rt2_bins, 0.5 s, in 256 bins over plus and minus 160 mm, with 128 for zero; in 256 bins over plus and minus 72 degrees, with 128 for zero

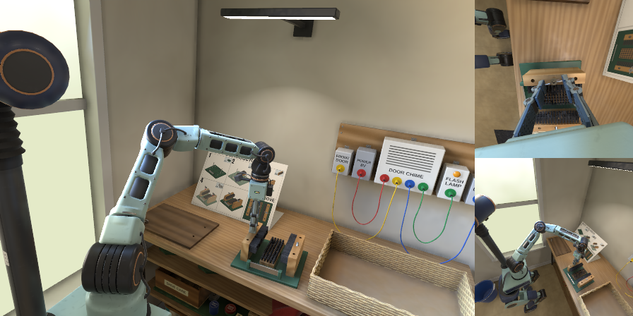R 546 -156 903, -1 2 -100, 98 22 0, 41. Base. Camera -382 -436 1481, 88 35 -32, 39 -92 8

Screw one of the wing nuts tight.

0 130 123 128 128 128 128 152 128 128 128
